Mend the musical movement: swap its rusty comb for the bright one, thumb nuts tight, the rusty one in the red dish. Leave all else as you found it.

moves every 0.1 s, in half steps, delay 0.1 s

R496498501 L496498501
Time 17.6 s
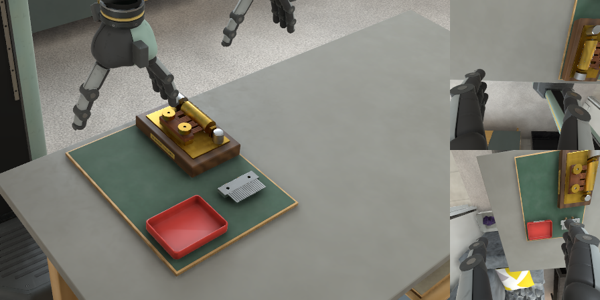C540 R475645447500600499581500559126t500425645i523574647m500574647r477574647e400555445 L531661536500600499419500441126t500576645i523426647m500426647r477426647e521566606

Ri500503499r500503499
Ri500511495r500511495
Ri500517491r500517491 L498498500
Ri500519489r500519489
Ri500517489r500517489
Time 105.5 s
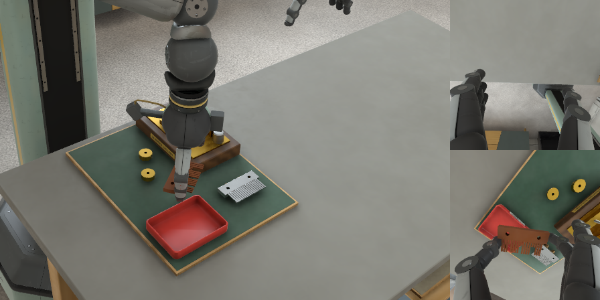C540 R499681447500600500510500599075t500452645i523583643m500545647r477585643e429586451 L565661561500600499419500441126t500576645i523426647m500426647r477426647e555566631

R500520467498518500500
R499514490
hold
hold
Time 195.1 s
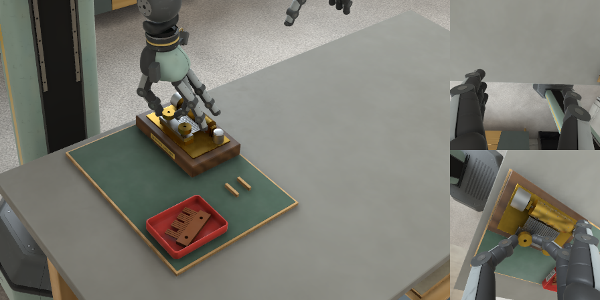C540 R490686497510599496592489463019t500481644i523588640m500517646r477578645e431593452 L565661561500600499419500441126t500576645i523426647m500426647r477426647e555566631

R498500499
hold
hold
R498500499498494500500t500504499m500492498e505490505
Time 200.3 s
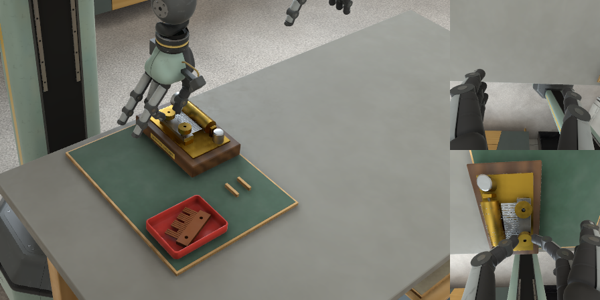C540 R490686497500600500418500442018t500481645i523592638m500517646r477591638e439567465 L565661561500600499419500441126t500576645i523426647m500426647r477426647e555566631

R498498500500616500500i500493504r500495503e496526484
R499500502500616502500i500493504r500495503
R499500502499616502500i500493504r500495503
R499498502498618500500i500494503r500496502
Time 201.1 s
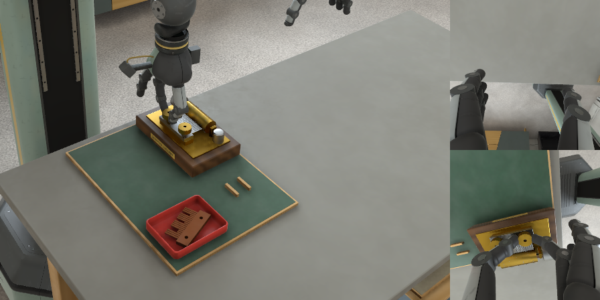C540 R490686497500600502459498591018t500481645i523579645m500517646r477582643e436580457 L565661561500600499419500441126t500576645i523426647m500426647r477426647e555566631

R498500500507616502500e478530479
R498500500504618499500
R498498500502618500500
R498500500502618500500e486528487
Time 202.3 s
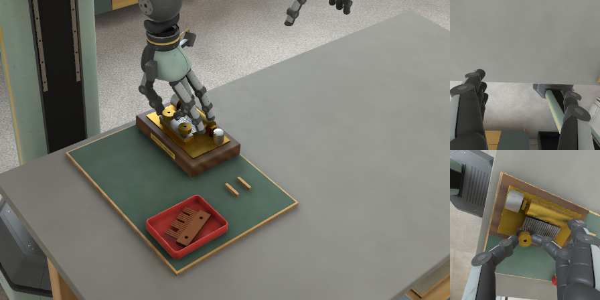C540 R490686497509599496588490453018t500481645i523578645m500517646r477581644e432592452 L565661561500600499419500441126t500576645i523426647m500426647r477426647e555566631

hold
hold
R498500499498492500500t500505498m500492497r500499500e503484503
R498500499498486500500t500501500m500499500r500499500e506478507
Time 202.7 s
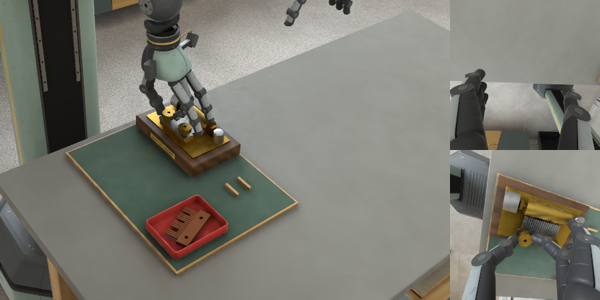C540 R490686497509599496587490451018t500481645i523578645m500517646r477581644e432593452 L565661561500600499419500441126t500576645i523426647m500426647r477426647e555566631

R498500499500482498500t500499500m500501500r500501500e501476506
R498500499500472498500r500501500
R498500499500440500500t500499500m500501500
R498498499500406500500t500499500m500501500e486484495
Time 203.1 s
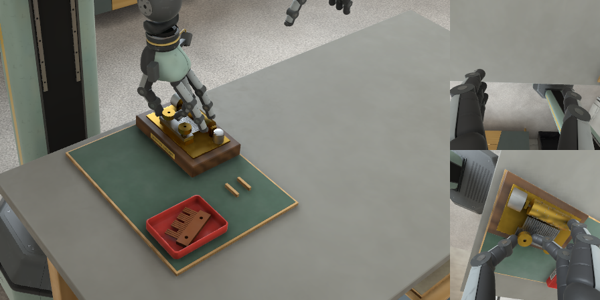C540 R490686497510599497595489470021t500479645i523578645m500519647r477582644e432588453 L565661561500600499419500441126t500576645i523426647m500426647r477426647e555566631

R498498499502392500500t500496500m500505500
R498498500500388500500t500495500i500512494m500505500r500510494e494480501
R498498500499388502500i500516491r500515490
R500496500499388502500t500498500i500515491r500516489
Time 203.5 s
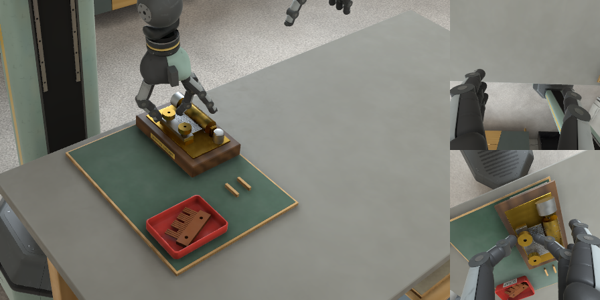C540 R490686497509600504588490547029t500476645i523583643m500523647r477585642e430584452 L565661561500600499419500441126t500576645i523426647m500426647r477426647e555566631

R500496500498388500500i500512492r500511492
R498498500498388500500i500511492r500508493
R498498500498388500500r500505496
R499500502496390499500i500505496r500504497
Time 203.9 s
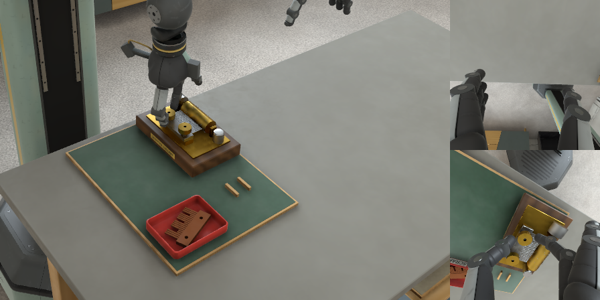C540 R490686497502600507523493597032t500474645i523599632m500524647r477599632e432580455 L565661561500600499419500441126t500576645i523426647m500426647r477426647e555566631

R498498500493390498500e526466530
R499498502491388496500
R496498501495388495500
R496498501499390496500e510472522
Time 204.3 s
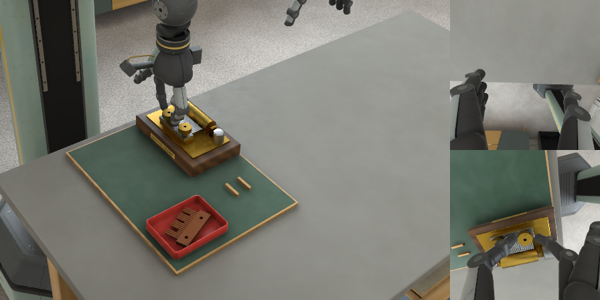C540 R490686497499600501443499582032t500474645i523602630m500524647r477602629e438573461 L565661561500600499419500441126t500576645i523426647m500426647r477426647e555566631

R498498499500388498500
R498498500500396498500
R499498502500434498500
hold
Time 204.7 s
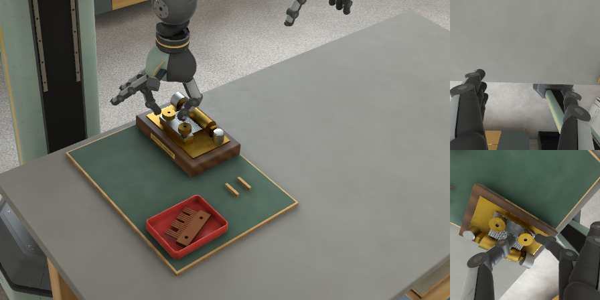C540 R490686497500600500402500520032t500474645i523602629m500524647r477602630e439567466 L565661561500600499419500441126t500576645i523426647m500426647r477426647e555566631

hold
R498500499500500500500
hold
R496498501
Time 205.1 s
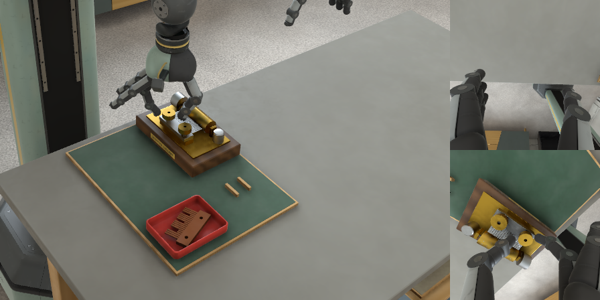C540 R490686497500600500401500515032t500474645i523602629m500524647r477602630e439567466 L565661561500600499419500441126t500576645i523426647m500426647r477426647e555566631

Rt500502500m500498500
R498498500500506500500t500506500m500495500
R500498498502512500500m500495500
R498498499502518500500t500505500m500495500
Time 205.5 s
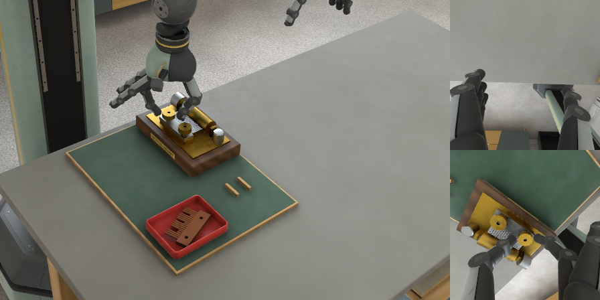C540 R490686497500600500402500518027t500477645i523602629m500522647r477602630e439567466 L565661561500600499419500441126t500576645i523426647m500426647r477426647e555566631

R496500499500528500500t500501499m500498499
R496500501498560500500t500503499i500499501m500493498r500499501e500512494
R498500500498592500500t500506498i500496504m500489496r500496503
R499498502500608502500t500509497i500494505m500486495r500493506
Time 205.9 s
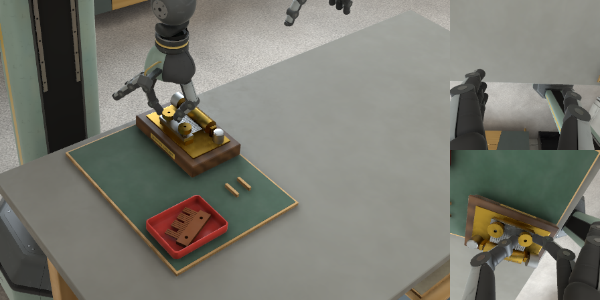C540 R490686497500600500414500551021t500480645i523602630m500519646r477602630e439569464 L565661561500600499419500441126t500576645i523426647m500426647r477426647e555566631

R500498500505612503500i500493506r500493505e490530478
R500498500507614504500t500509497i500494505m500486495r500494505
R500498498509612504500i500494505r500494505
R498498499507612502500i500494505r500493504
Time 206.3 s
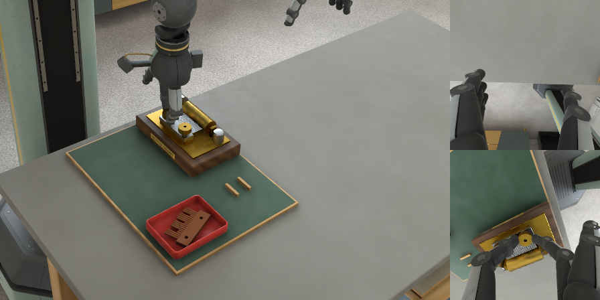C540 R490686497499600505480495598018t500481644i523595636m500518646r477594636e436575459 L565661561500600499419500441126t500576645i523426647m500426647r477426647e555566631

R498498500502610500500r500495504e480528478
R498498500500612500500i500497502r500496503
R498498500502614500500r500494503e486526485
R498500500503612497500r500497502
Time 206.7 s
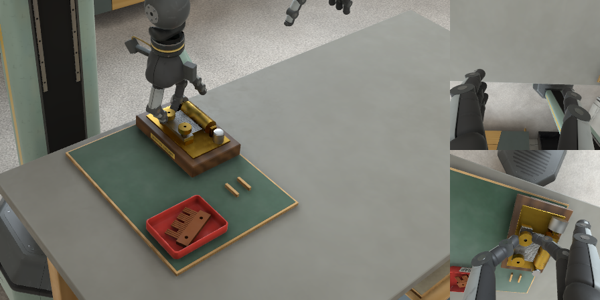C540 R490686497504600506559493580018t500482644i523588641m500518646r477589640e432582454 L565661561500600499419500441126t500576645i523426647m500426647r477426647e555566631

R498500500501612496500i500501499r500499500
R500500500501612498500r500498501e501518498
R500500500500612498500r500499501
R500500500498612499500r500497501
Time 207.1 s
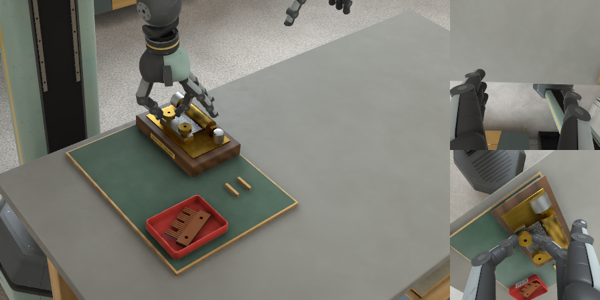C540 R490686497510599502599490510018t500482644i523585642m500517646r477584642e430587452 L565661561500600499419500441126t500576645i523426647m500426647r477426647e555566631

R500500500498606500500
R500500498500566500500r500501499
Rr500498501
Rr500496502
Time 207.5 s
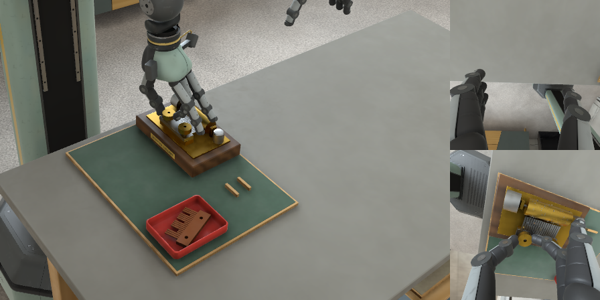C540 R490686497509600496587490451018t500481644i523584643m500517646r477583643e433591453 L565661561500600499419500441126t500576645i523426647m500426647r477426647e555566631

Rr500497501
hold
Rr500498500
hold
R498498500500500500500
hold
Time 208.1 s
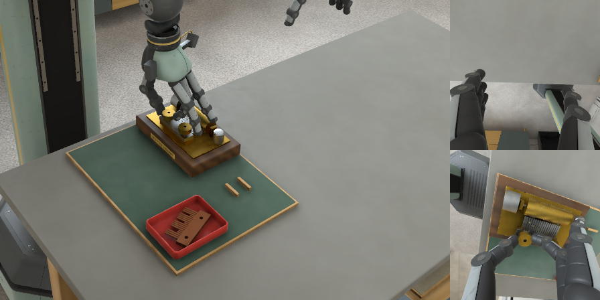C540 R490686497509600496587490451018t500481644i523584643m500517646r477578645e433591453 L565661561500600499419500441126t500576645i523426647m500426647r477426647e555566631

hold
hold
R498498500500500500500
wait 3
R498500499500494498500t500507498m500488496
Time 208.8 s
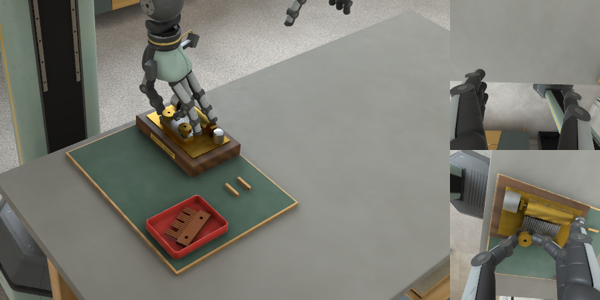C540 R490686497508600496587491451018t500481644i523584643m500517646r477578645e433591453 L565661561500600499419500441126t500576645i523426647m500426647r477426647e555566631

R498500499498486499500t500503499i500502499m500495498
R498500499498482499500t500499500i500501500m500501500
R498500499500472498500
R498500499501438498500t500499500m500501500
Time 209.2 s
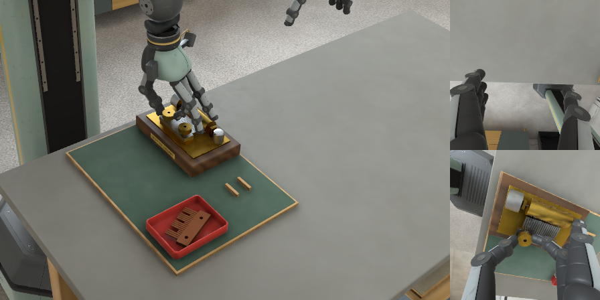C540 R490686497509599496591490459020t500480644i523585643m500518646r477578645e433591453 L565661561500600499419500441126t500576645i523426647m500426647r477426647e555566631

R498500499500404500500t500499500i500499500m500501500e486488493
R498498499500386500500t500498500i500503498m500503500r500505498
R500498500500384502500t500496500i500502499m500505500e496478501
R500498500499384502500i500504498m500504500r500504498
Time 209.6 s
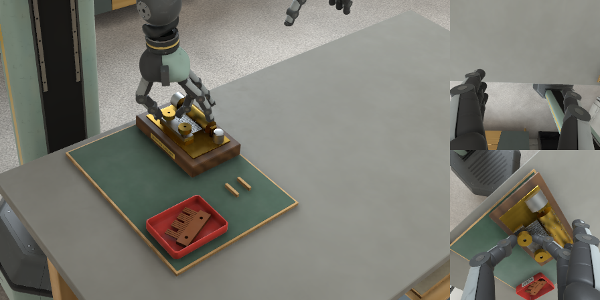C540 R490686497510599502597490521024t500478645i523584643m500520646r477578644e429589451 L565661561500600499419500441126t500576645i523426647m500426647r477426647e555566631

R498496500499382502500i500509494r500511494
R498498500498382500500r500513492e517472516
R498498500498382500500i500512491r500513492
R498498500496382499500r500511492
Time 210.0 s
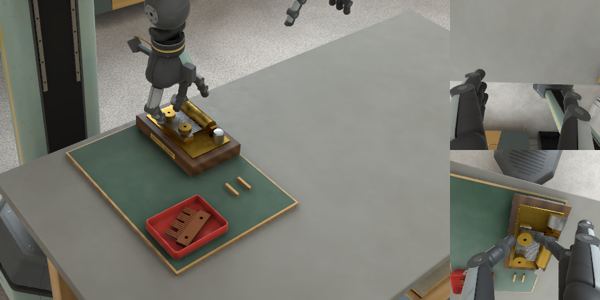C540 R490686497504600507547492588031t500475645i523592638m500523647r477589639e432583454 L565661561500600499419500441126t500576645i523426647m500426647r477426647e555566631

R498498500496382499500i500507494r500508494e526468528
R498498500493384498500r500506495
R499498502492384494500i500504497r500504497
R497498503497384495500e515466525
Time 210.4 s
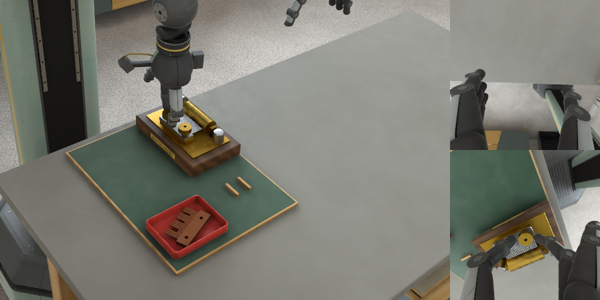C540 R490686496499600503461497592031t500475645i523600632m500524647r477600631e437576459 L565661561500600499419500441126t500576645i523426647m500426647r477426647e555566631

R496498499500382498500
R498498499500384498500
R498498500500384498500
R498498500500382498500e511470526
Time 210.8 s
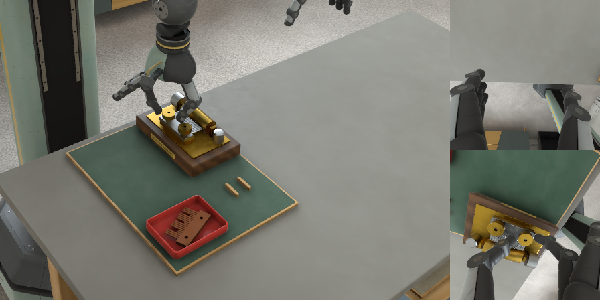C540 R490686497499600501404499529031t500475645i523602629m500524647r477603629e439569464 L565661561500600499419500441126t500576645i523426647m500426647r477426647e555566631

R496498501501382498500
R496498501502384500500
R498498500500384500500e512472530
R500498498500384498500
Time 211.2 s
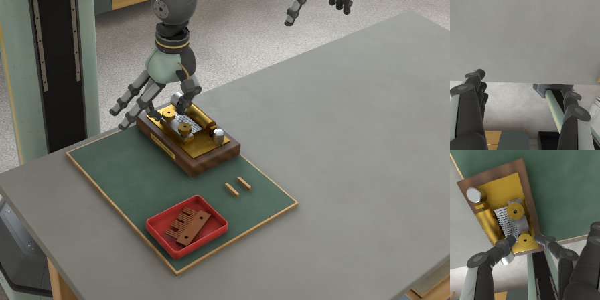C540 R490686497499600500417500445031t500475645i523602629m500524647r477602629e441563469 L565661561500600499419500441126t500576645i523426647m500426647r477426647e555566631

R498498500501384498500
R498498500500382498500e505492513
R496498501496382499500e502504500
R496500501493382498500
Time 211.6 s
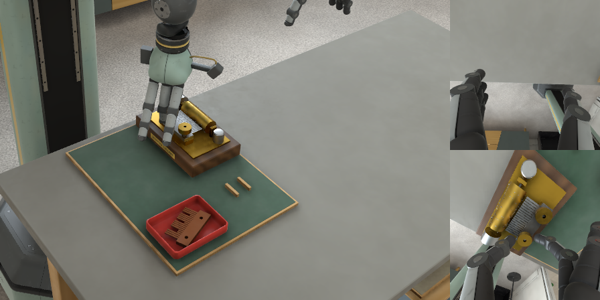C540 R490686497500600499490499401031t500475645i523602629m500524647r477602629e442558474 L565661561500600499419500441126t500576645i523426647m500426647r477426647e555566631

R496500501491392496500
R499498502493432496500
hold
hold
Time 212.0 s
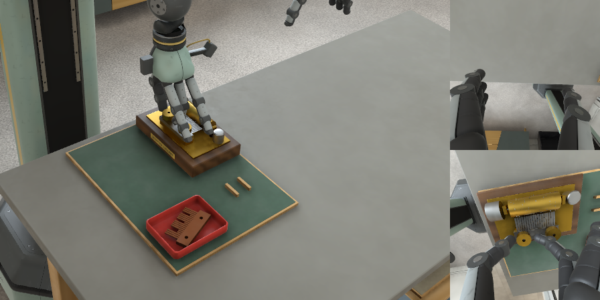C540 R490686497504600495559493419031t500475645i523602629m500524647r477602629e443556478 L565661561500600499419500441126t500576645i523426647m500426647r477426647e555566631

hold
hold
R496498501500506500500t500501500m500498500
R496498501502512500500t500505500m500495500
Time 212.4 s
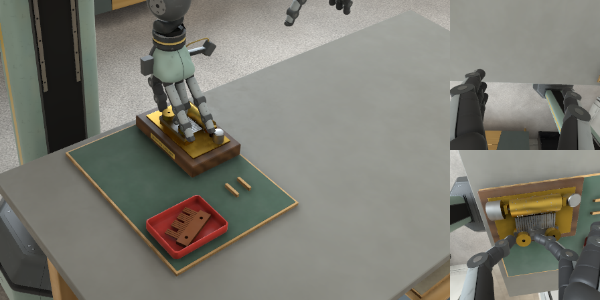C540 R490686497504600495560493420031t500475645i523602629m500524647r477602629e443556478 L565661561500600499419500441126t500576645i523426647m500426647r477426647e555566631

R496498501502518501500
R498498500502528501500m500495500
R498498500505560503500t500505500m500496500
R500500498509594504500t500502499i500499500m500497499
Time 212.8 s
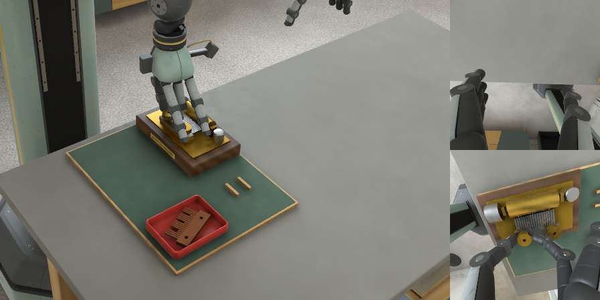C540 R490686497503600496548495412023t500478645i523602629m500519647r477602629e443557476 L565661561500600499419500441126t500576645i523426647m500426647r477426647e555566631

R498500499507610502500t500505498i500496503m500492497r500498502
R496500499502606501500t500508497i500494505m500487495r500494505
R498498500500566500500t500509497i500494505m500487495r500492506
Rt500510497i500494505m500487495r500493506
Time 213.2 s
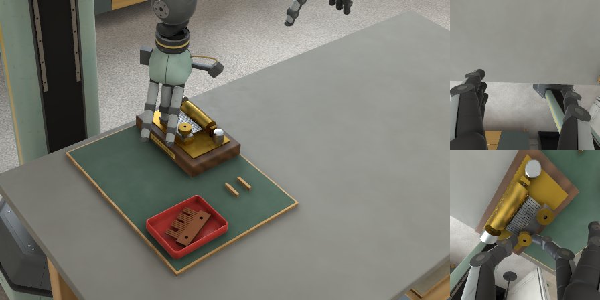C540 R490686497500600500475500403020t500480645i523599632m500517646r477601631e440563469 L565661561500600499419500441126t500576645i523426647m500426647r477426647e555566631

Ri500494505r500494505
Rt500509497i500493504r500493504
R498498500500502500500t500511496i500493504m500483493r500495504
R498498500500516500500t500518492i500493504m500473487r500498501
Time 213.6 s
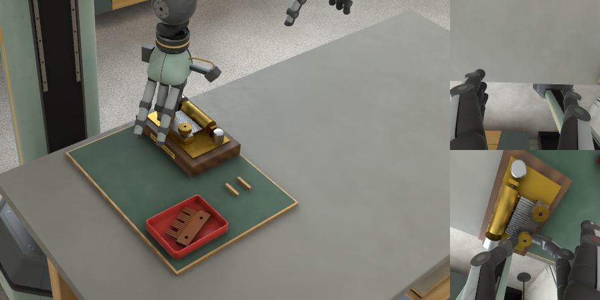C540 R490686497500600500466500406019t500480644i523592637m500517646r477592638e440564468 L565661561500600499419500441126t500576645i523426647m500426647r477426647e555566631

R498498500500532500500t500522490i500493504m500468483r500502499
R498498500500550500500i500494504r500502499
R496498501500562500500i500493504e498512490
R497500503500568500500i500494503m500468483
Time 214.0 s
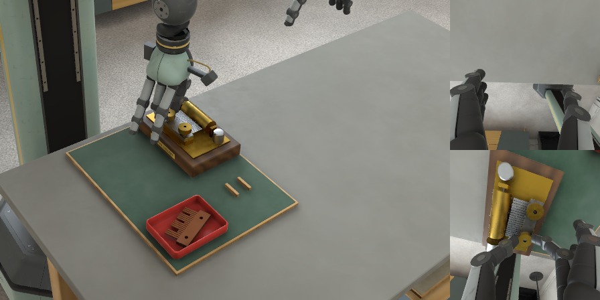C540 R490686497500600500445500416017t500481644i523584642m500516646r477588641e440566467 L565661561500600499419500441126t500576645i523426647m500426647r477426647e555566631

R497500503500568500500i500496502
R499498502500558500500
R497500503500546500500
R497500503500538500500
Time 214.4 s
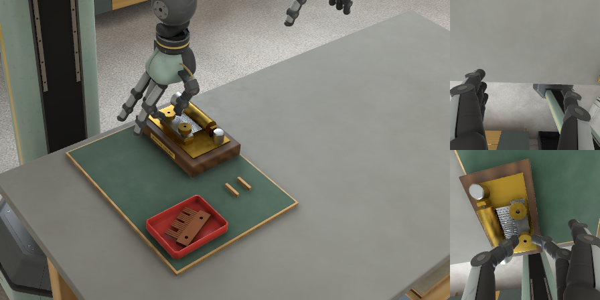C540 R490686496500600500413500451017t500481644i523579645m500517646r477589640e439569464 L565661561500600499419500441126t500576645i523426647m500426647r477426647e555566631

R497500505500536500500
R498500507500528500500
R496500507502516500500
R496498509502512500500
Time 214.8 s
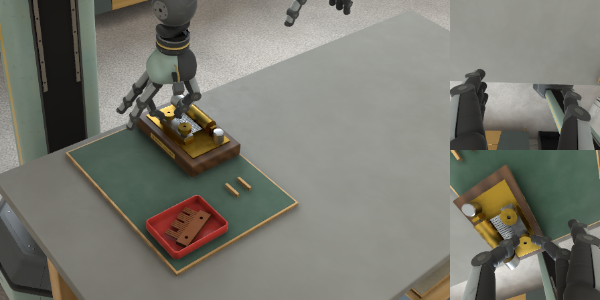C540 R490686496500600499403499475015t500483644i523578645m500516646r477589640e439571463 L565661561500600499419500441126t500576645i523426647m500426647r477426647e555566631

R496498509502512500500
R498500509500512500500
R498500507500512500500
R498498507502512500500
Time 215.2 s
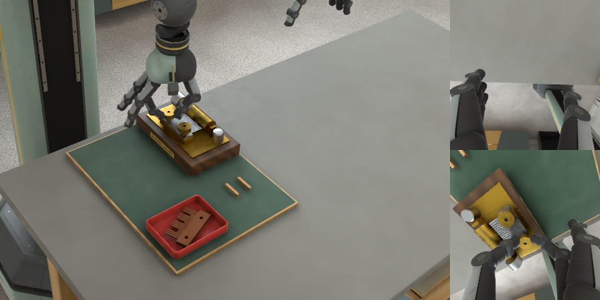C540 R490686496500600500401499484015t500483643i523578645m500516645r477589640e438572462 L565661561500600499419500441126t500576645i523426647m500426647r477426647e555566631

R498498500500498500500
hold
hold
hold
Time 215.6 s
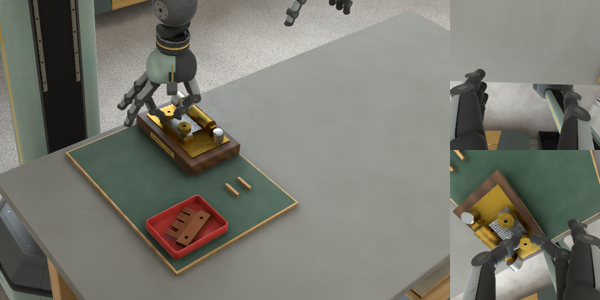C540 R490686496499600499401499486014t500483643i523578645m500515645r477589640e438572462 L565661561500600499419500441126t500576645i523426647m500426647r477426647e555566631

hold
Rt500515494i500499500m500475488
Rt500506498m500490496
Rt500499500i500501500m500500501
Ri500501500m500501500
Rt500499500
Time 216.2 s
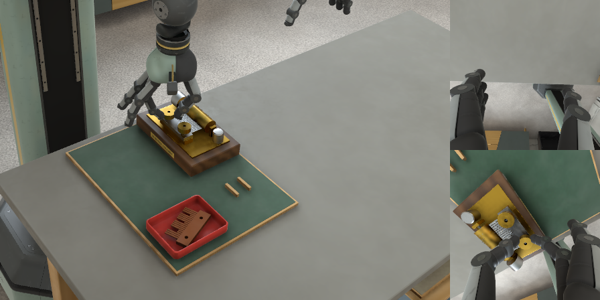C540 R490686496499600499401499486017t500482644i523579645m500517646r477589640e438572462 L565661561500600499419500441126t500576645i523426647m500426647r477426647e555566631

Rm500500499
Rt500498500m500501500
Rt500493500i500507496m500507500r500504497
Rt500490500i500513492m500508500r500507495
Rt500493501i500514492m500508500r500510492
Rt500497501i500515490m500503501
